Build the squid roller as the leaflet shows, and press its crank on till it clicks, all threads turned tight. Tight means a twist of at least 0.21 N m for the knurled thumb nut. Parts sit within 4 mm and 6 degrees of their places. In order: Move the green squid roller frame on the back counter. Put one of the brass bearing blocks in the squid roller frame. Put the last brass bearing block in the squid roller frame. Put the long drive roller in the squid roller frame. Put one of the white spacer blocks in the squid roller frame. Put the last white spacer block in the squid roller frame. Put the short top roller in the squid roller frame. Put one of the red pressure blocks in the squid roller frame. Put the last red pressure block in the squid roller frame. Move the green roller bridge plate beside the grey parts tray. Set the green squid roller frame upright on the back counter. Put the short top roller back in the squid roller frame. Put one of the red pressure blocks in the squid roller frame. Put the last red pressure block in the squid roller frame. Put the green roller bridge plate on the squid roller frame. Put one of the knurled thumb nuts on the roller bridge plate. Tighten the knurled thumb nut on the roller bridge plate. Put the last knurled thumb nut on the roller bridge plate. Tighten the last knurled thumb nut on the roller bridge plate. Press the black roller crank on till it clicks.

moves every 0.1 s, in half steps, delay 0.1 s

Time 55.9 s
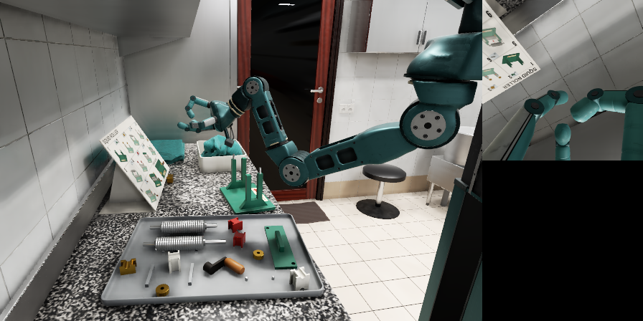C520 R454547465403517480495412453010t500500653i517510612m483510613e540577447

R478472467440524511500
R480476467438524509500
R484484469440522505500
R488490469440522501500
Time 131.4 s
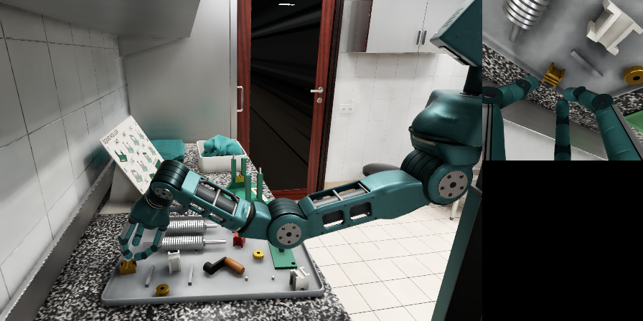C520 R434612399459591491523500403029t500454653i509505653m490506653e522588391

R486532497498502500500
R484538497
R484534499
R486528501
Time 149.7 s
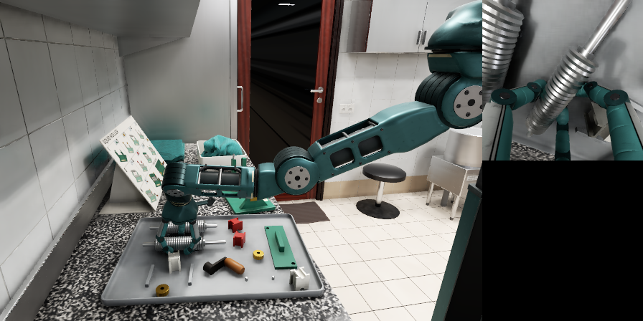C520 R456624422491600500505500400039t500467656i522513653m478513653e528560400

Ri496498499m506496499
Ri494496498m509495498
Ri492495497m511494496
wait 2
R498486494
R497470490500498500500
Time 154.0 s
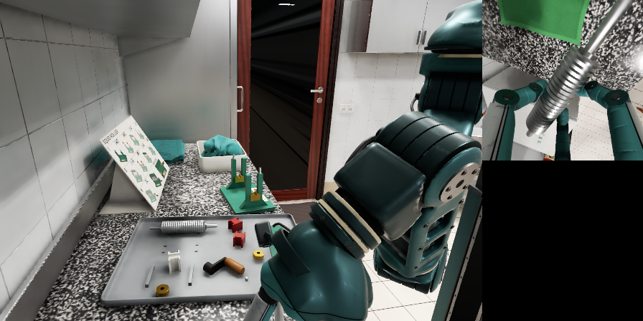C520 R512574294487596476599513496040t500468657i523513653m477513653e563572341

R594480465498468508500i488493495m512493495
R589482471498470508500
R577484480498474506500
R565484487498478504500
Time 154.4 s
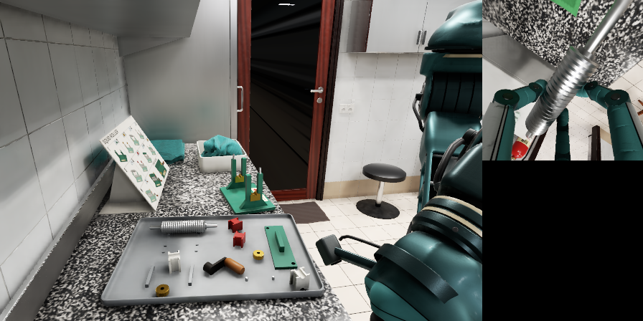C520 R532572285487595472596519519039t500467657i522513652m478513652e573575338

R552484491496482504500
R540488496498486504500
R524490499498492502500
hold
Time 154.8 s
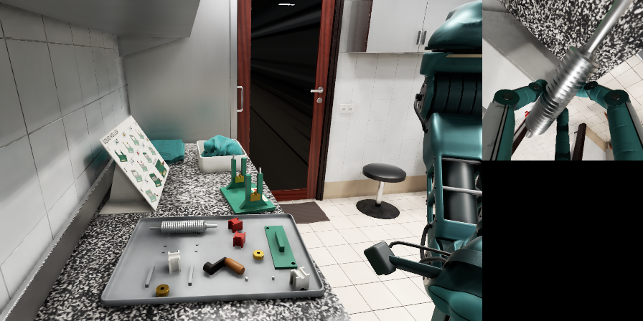C520 R544570282489594469592522532039t500467657i522513652m478513652e579577337

hold
R500492504500500502500
hold
hold
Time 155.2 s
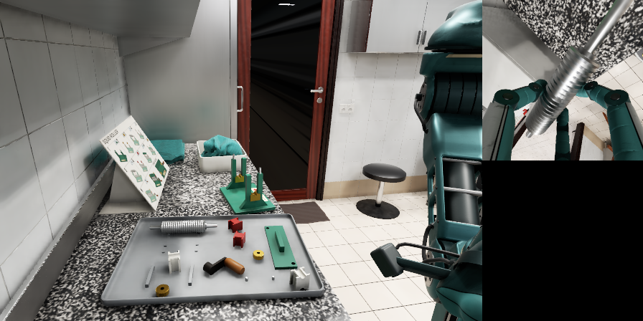C520 R545570282489594468592522534039t500467657i522513652m478513652e580577337

R502490504
hold
hold
R502488506
hold
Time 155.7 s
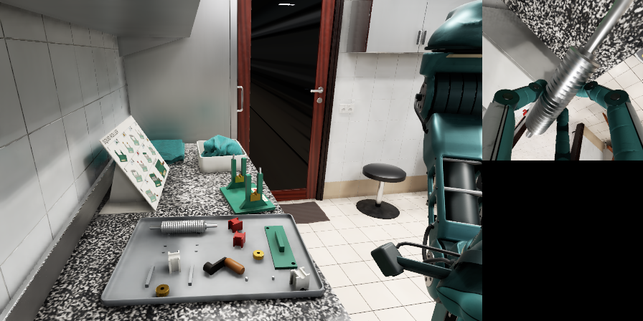C520 R545570282489594469592522534039t500467657i522513652m478513652e580577337

hold
hold
R502488504
R502478504e500482498
R502460504e500464498
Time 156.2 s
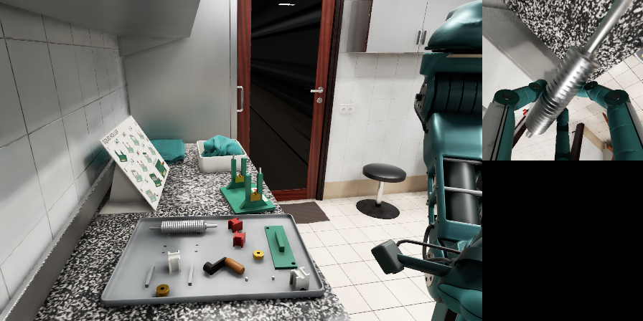C520 R545570282489594469592522534039t500467657i522513652m478513652e580577336

R502448504e498454496
R502442504e498450492
R502446504e498452494
R502456504e500458500
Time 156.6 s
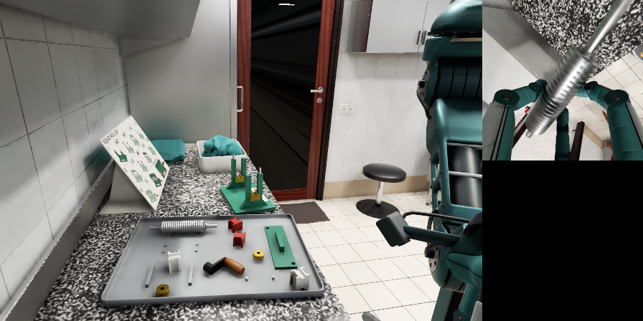C520 R545561282489594468591522534039t500467657i522513652m478513652e579568336

R502472504e502472506
hold
hold
hold
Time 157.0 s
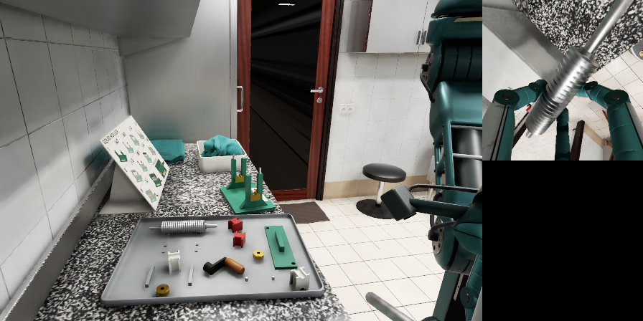C520 R545556282489594468592522534039t500467657i522513652m478513652e580563337

hold
hold
B496500500
B489500500
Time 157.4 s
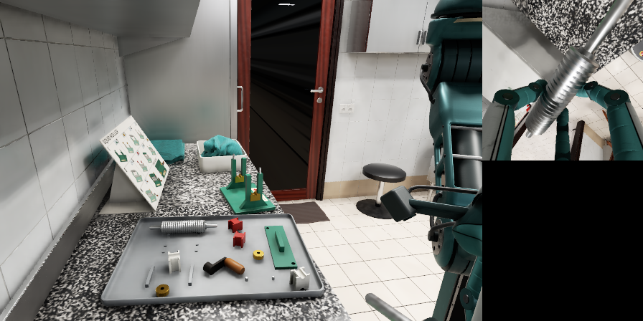C520 R545556282489594469592522534039t500467657i522513652m478513652e580563337

B483500500
B487500500
B495500498
B500500492
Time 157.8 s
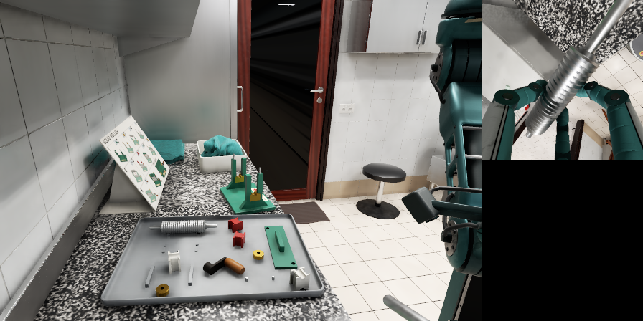C520 R551556281489594469591522534039t500467657i522513652m478513652e585563336

B501500483
B501500474
R502492506 B500500466
R508490506 B500500459
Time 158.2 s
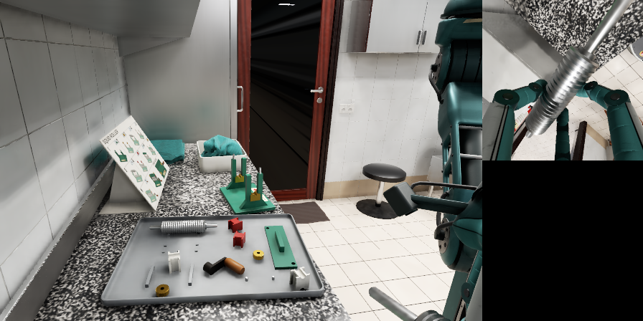C520 R544556285487594469593522529039t500467657i522513652m478513652e582563338

B500500452
B500500446
R496492504 B500500440
B500500434
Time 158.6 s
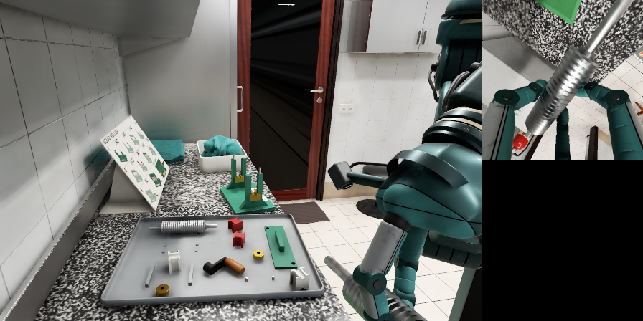C520 R531556298483594471596522516039t500467657i522513652m478513652e575563345

R502490504 B500500429
B500500425
B500500422
B500500419
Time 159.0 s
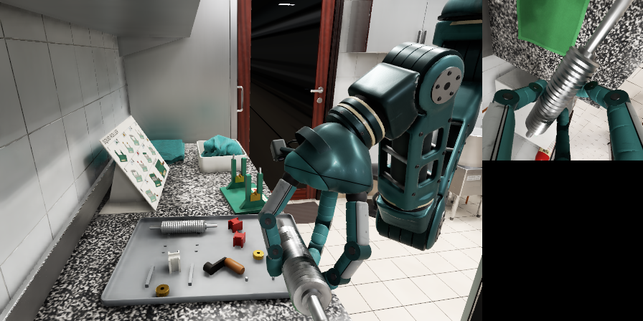C520 R513556320477594475597522496039t500467657i522513652m478513652e566563357

R502492504 B500500417
B500500417
B500500417
B500500418
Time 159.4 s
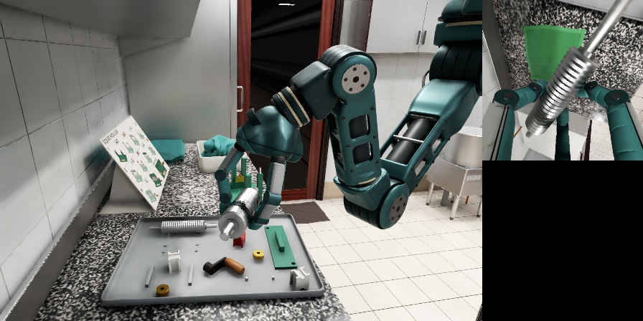C520 R498556351472594482593522472039t500467657i522513652m478513652e560563374

B500500419
B500500421
B500500425
B500500429
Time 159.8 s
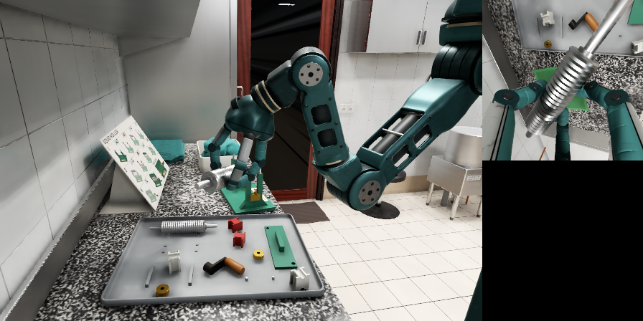C520 R493556380469594488585522453039t500467657i522513652m478513652e557563391

B500500434
B500500440
B500500447
R504490498 B500500453
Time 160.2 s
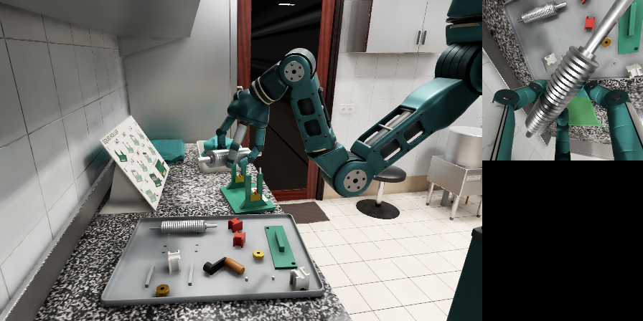C520 R494556411467594495572522434039t500467657i522513652m478513652e558563405

B500500460
B500500467
B500500475
R504492496 B500500483
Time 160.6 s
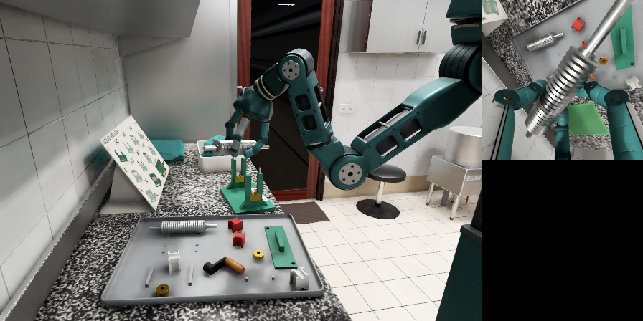C520 R497556428467594500563522426039t500467657i522513652m478513652e560563414

B500500492
B502500498
B507500501
B513500501
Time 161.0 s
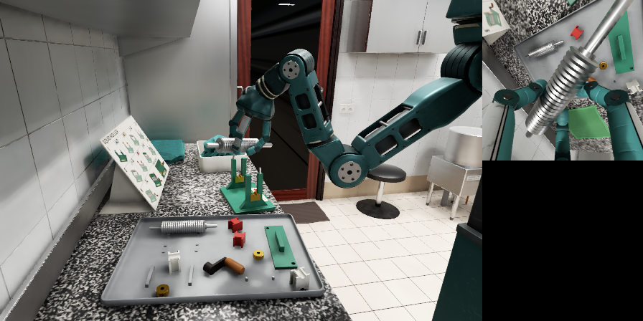C520 R498556432466594501561522424039t500467657i522513652m478513652e561563416

B520500501
B527500500
B534500500
B540500500
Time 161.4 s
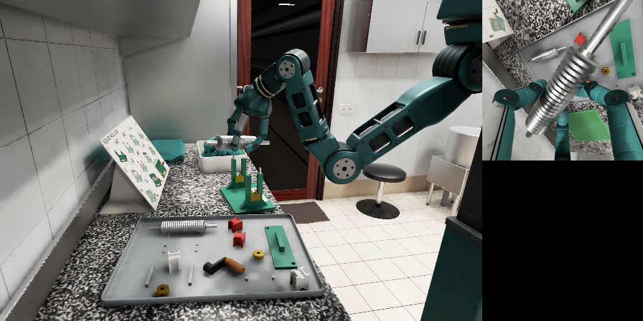C520 R497556439466594501561523424039t500467657i522513652m478513652e560563424

B545500500
B550500500
B555500501
B560500501
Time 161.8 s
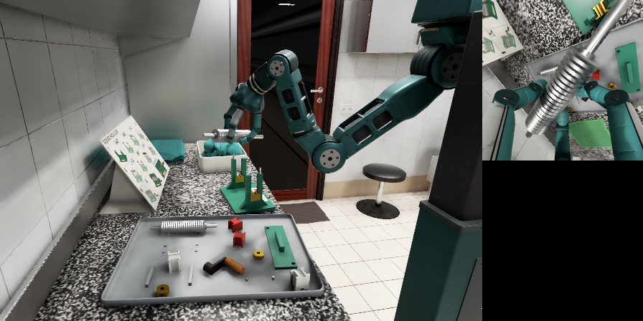C520 R494556456467594501561522424039t500467657i522513652m478513652e557563443

B563500501
B566500500
B569500500
B571500500
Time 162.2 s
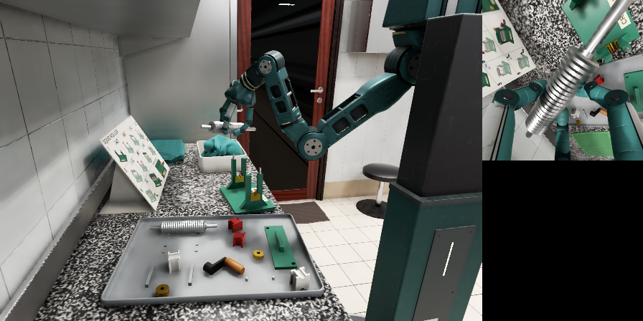C520 R489556485467594501561522424039t500467657i522513652m478513652e552563469

B572500501
B573500501
B573500501
B572500501
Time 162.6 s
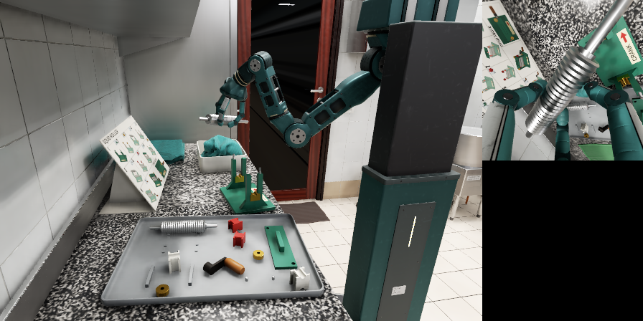C520 R483556516467594501561522424039t500467657i522513652m478513652e547563500

R504490498 B571500500
B569500500
B567500500
B563500501
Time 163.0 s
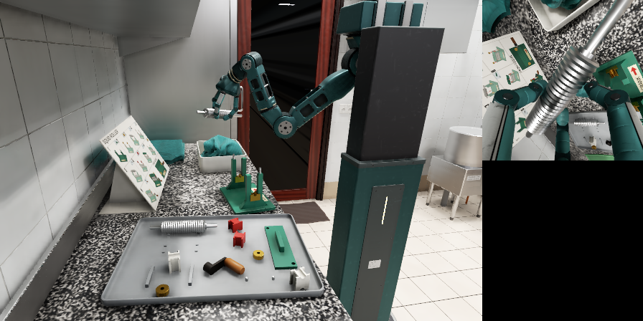C520 R478556547467594501561522424039t500467657i522513652m478513652e541563531

B559500501
B555500501
B550500500
B546500500
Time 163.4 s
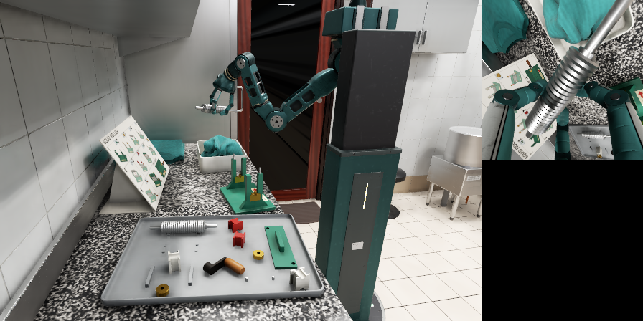C520 R473556572467594500561522424039t500467657i522513652m478513652e537563556

B540500500
B534500500
B527500500
B521500500
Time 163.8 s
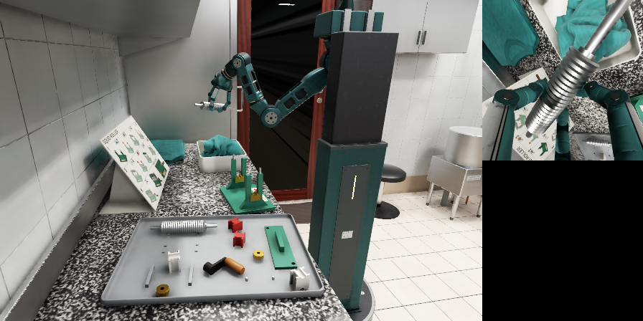C520 R470556590467594500561522424039t500467657i522513652m478513652e534563574

B514500500
B508500500
B502500504
B500500517
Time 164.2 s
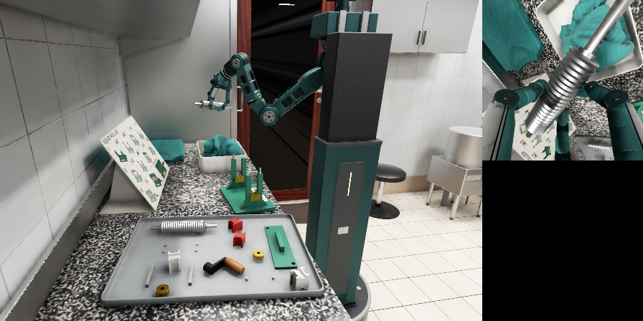C520 R469556597467594500561522424039t500467657i522513652m478513652e532563581

B499500534
R504492494 B500500550
R502492496 B500500560
B500500566
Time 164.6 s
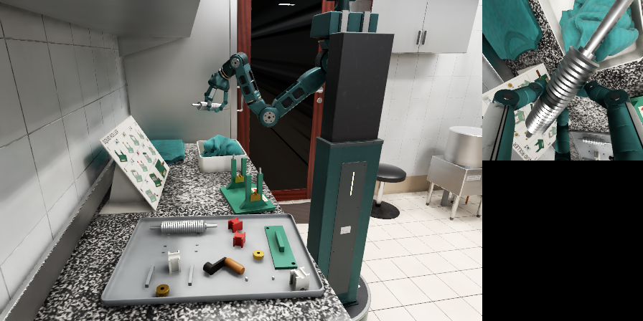C520 R467556584466594497568522430039t500467657i522513652m478513652e531563574

B500500566
B500500560
B500500550
B500500536
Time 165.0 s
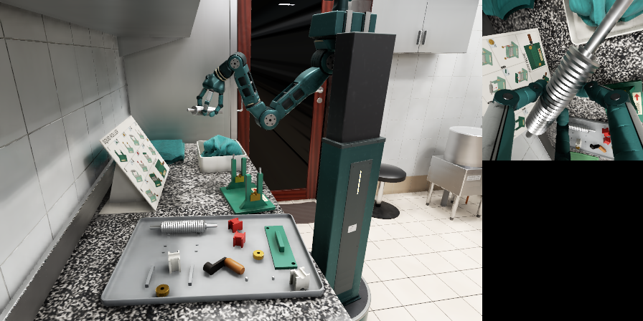C520 R464556557468594491580522444039t500467657i522513652m478513652e529563561

B500500518
R504492506
hold
hold
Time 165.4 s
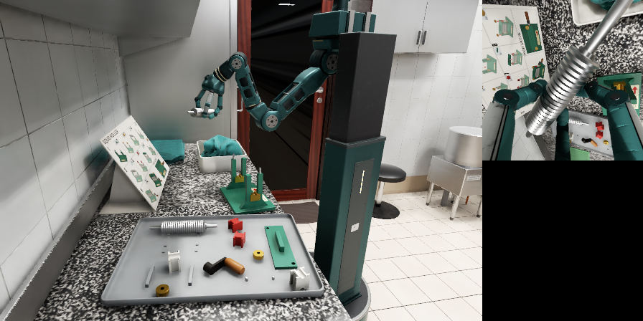C520 R464556548468594489584522450039t500467657i522513652m478513652e529563556

hold
hold
R504492498
R503498486502496500500
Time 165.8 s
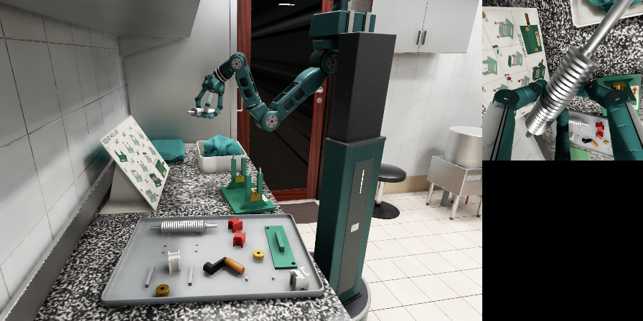C520 R464556549468594489584522450039t500467657i522513652m478513652e529563556

R501504472504490500500
R500510460504486502500
R501514450504484502500
R505520438504482502500
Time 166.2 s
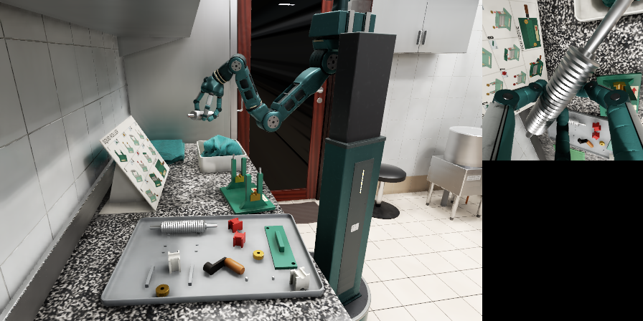C520 R463558543469595489587523456039t500467657i522513652m478513652e530564554

R510524429506478502500
R520528423506474502500
R528532418506472502500
R542534420506472502500
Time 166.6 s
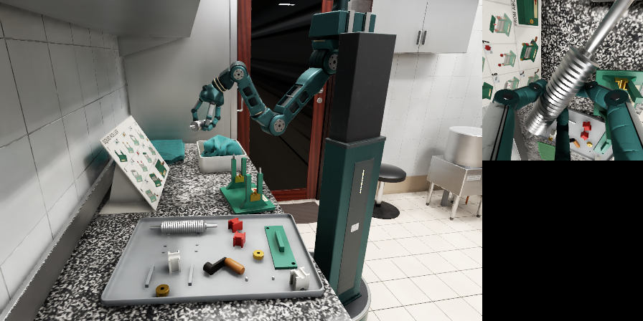C520 R465565528471595488593524471039t500467657i522513652m478513652e535566548

R554532425506472502500
R565530433506472502500
R573528440506470502500
R582526452504472502500
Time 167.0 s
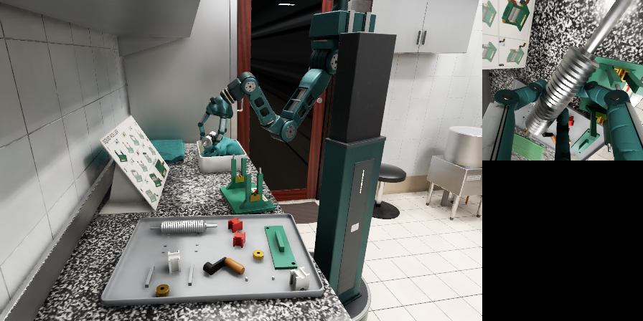C520 R475575511474596487596526493039t500467657i522513652m478513652e545572544

R586526463504474504500
R585522474504476504500
R579518484504478502500
R570512490502482500500
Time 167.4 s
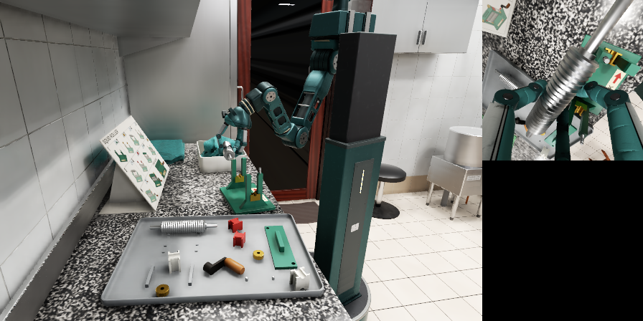C520 R493582502475596485595527513039t500467657i522513652m478513652e557579544

R558508495502484500500
R548504497502486502500
R538502500502490502500
R524498501
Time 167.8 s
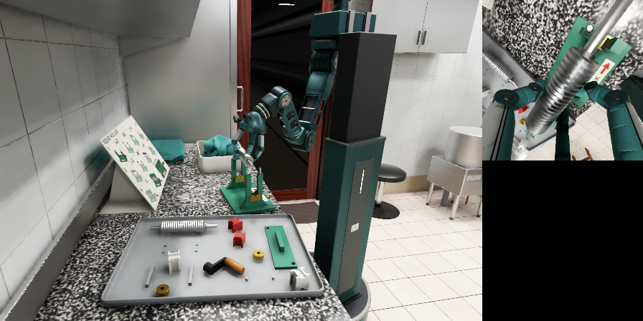C520 R505586500476596484593527526039t500467657i522513652m478513652e566583548

R510494501500498500500
hold
R500492502
hold
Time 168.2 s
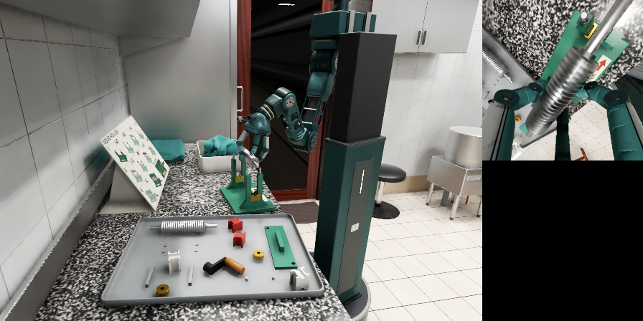C520 R508586500477596484592527528039t500467657i522513652m478513652e567584549

hold
hold
R502492502
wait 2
R498500508500498502500
